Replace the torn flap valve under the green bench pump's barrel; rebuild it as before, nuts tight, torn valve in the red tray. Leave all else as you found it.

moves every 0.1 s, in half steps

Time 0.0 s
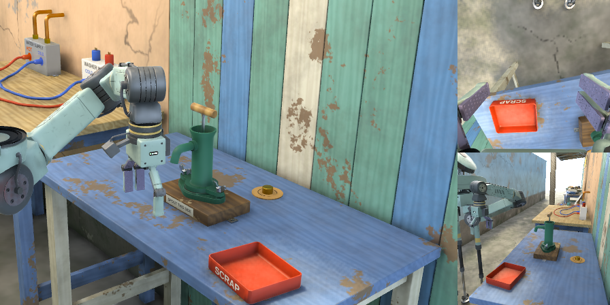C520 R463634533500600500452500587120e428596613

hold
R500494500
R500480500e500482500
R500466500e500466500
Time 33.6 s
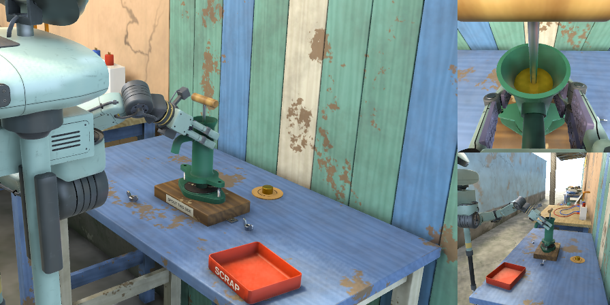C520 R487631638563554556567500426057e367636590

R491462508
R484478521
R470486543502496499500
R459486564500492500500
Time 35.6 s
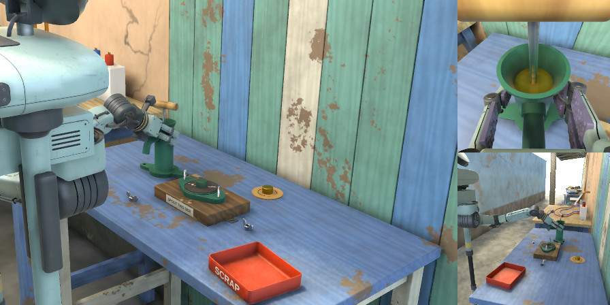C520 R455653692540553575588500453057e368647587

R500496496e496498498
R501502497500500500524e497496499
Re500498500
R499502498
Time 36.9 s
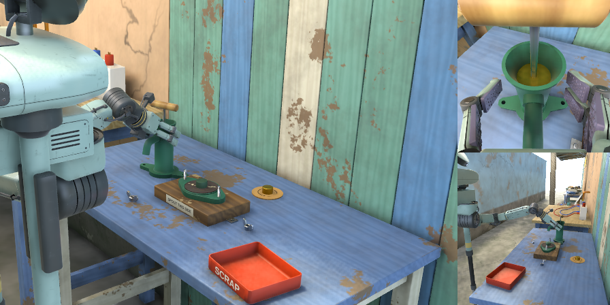C520 R453650688537561570589500454093e366641587

R472452437461500521500
R478450432458500523500
R504456432461502521500
R531468435465504519500e537424531
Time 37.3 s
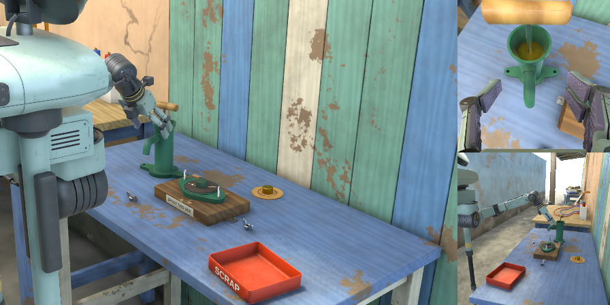C520 R449640673526582550588500453093e367623591

R559488435468506517500e550438538
R574506437473508516460e556460539
R575524434474512515500e557478538
R571534428473518516500e559488537
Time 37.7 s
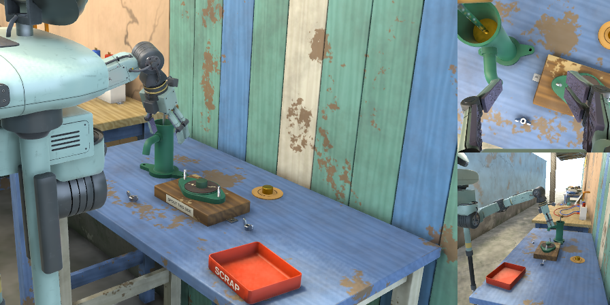C520 R463640659518594530585500448089e378613599

R568538427472520519500e566490537
R568538431474518518500e570490535
R574538437476518519500
R570534449478516518500
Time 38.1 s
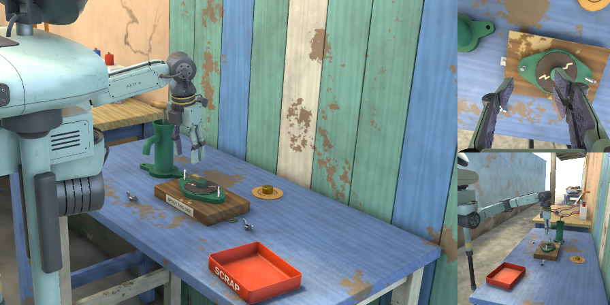C520 R479649644507599509577501436055e393611607

R553524464484512512500
R533514478490508506500e536486509
R514506489495504503500e514478501
Re504490500
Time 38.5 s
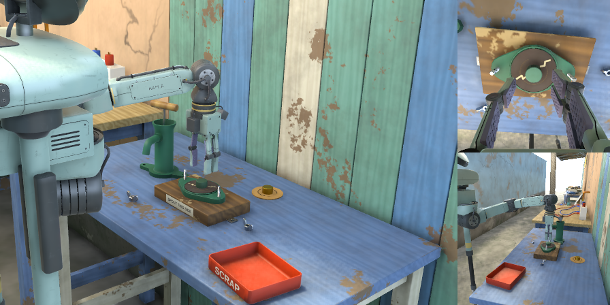C520 R487652638500600500572500431053e403609610

hold
hold
hold
R500510500500500500494
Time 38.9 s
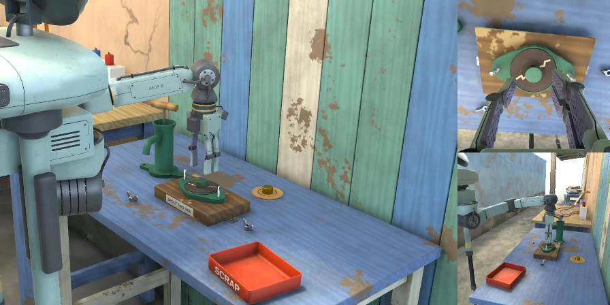C520 R487652638500600500572500431053e403609610

R500524500
R500538500
R500546500
R500540500
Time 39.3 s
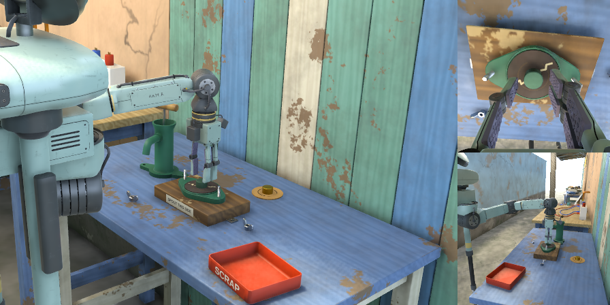C520 R487660638500600500572500431047e402614610

R500528500
R500512500
hold
hold
R498500501500500500460
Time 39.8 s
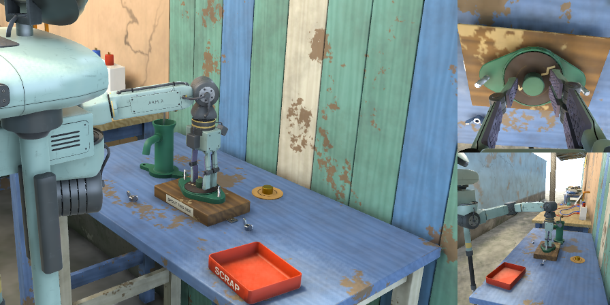C520 R487664638500600500572500431047e402616610

R498500501500500500460
R500502500500500500460
R500500500500500500460e500494500
R500500500500500500463e500494500
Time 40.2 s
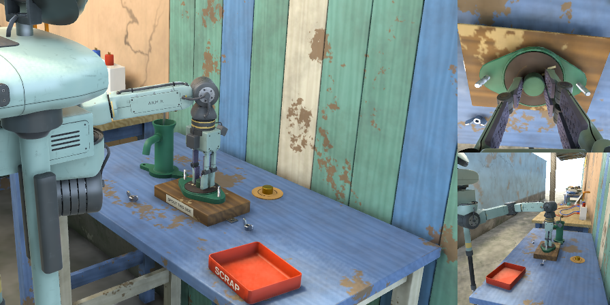C520 R487664639500600500572500431031e402616610

Re500498500
hold
hold
hold
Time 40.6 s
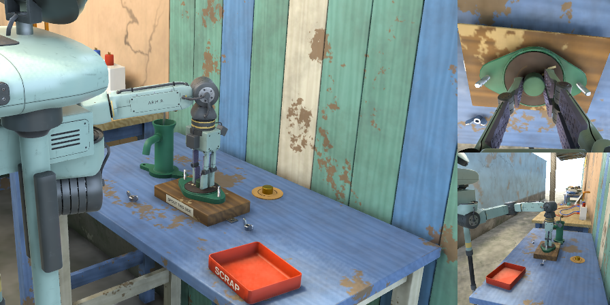C520 R487664639500600500572500431030e402615610

hold
R500490500
R502480499
R501462497
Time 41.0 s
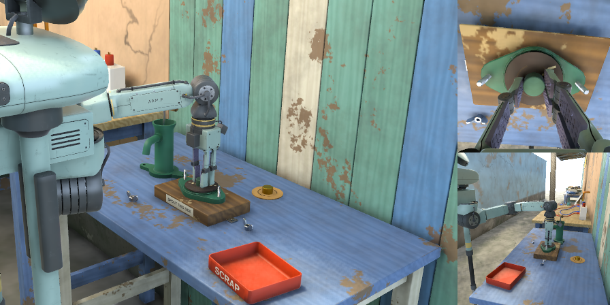C520 R487662638500600500572500431030e402615610

R501446495e502468496
R507448480
R513460460500498500500
R524476435
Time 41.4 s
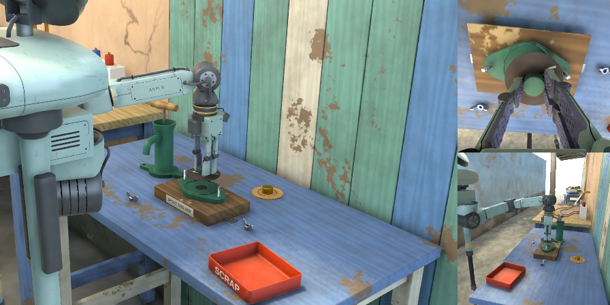C520 R488652634500600500573500432030e403609610

R530490414500498500500e513488502
R536498404500498500500e518488503
R535500402500498500500e524490505
R535504402498496501500e529492506
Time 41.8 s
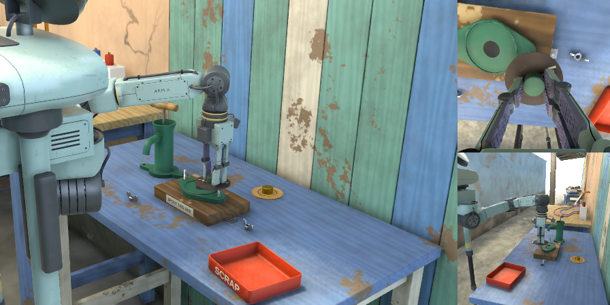C520 R496651614500600501574501433030e407607610

R535508402e536492506
R536512400497498499500e541494506
R534514401499496498500e550496505
R534514405500496500500e552494506
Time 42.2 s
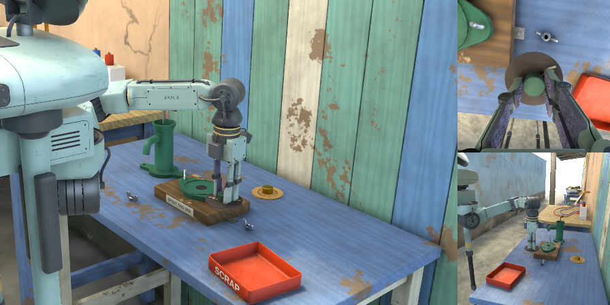C520 R503654592500600501576500435030e416605612

R535516402e565490503
R537516401498498501500e568488501
R536514404e573492498
R535516402499496498500e580496494
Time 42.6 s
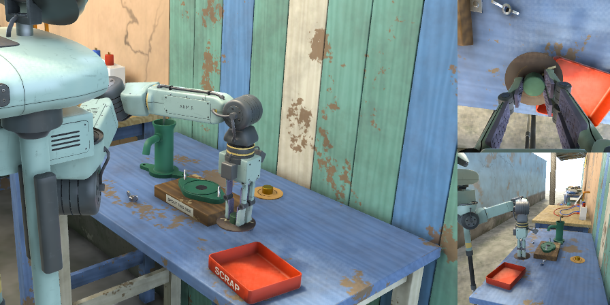C520 R511658571499600500577501436030e431603612

R533516403e580492490
R534514408499498498500e581490484
R530512417e576494483
R521508438500498500500e560494483
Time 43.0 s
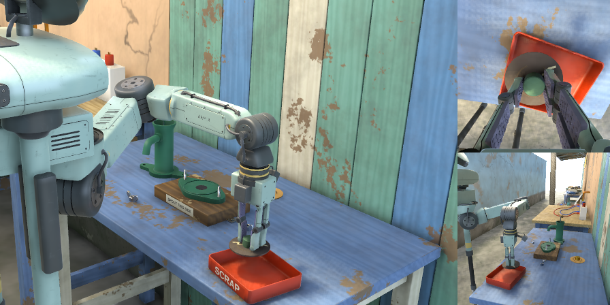C520 R518661550500600501578500438030e449601609

R512504462e536498490
R506500483e516500495
Re503498498
hold
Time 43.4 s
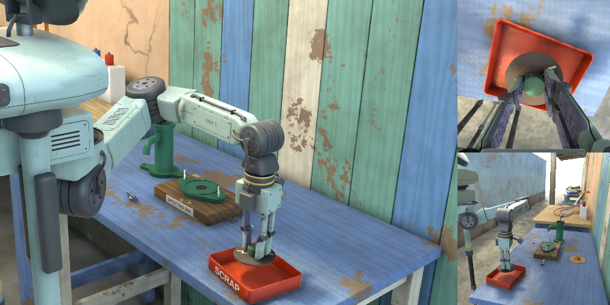C520 R520662545500600501579501438030e455601607

hold
R500506500
R500516500
R500532500
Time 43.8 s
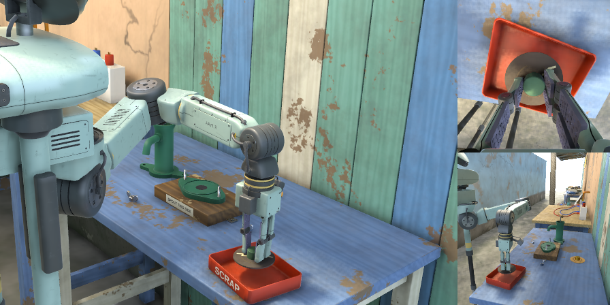C520 R520665545500600501579501438030e455602607

R500542500
R500544500e502516503
R500536500
R500524500
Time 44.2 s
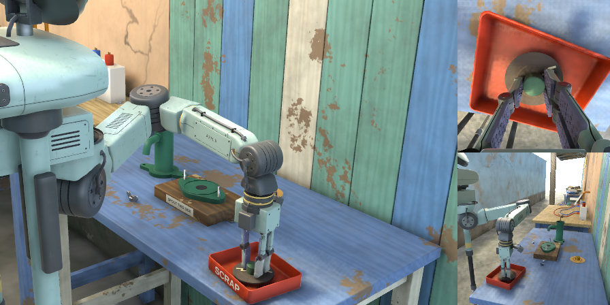C520 R520674545500600501579501438030e456606608

R500512500
hold
R500500500500500500524
hold
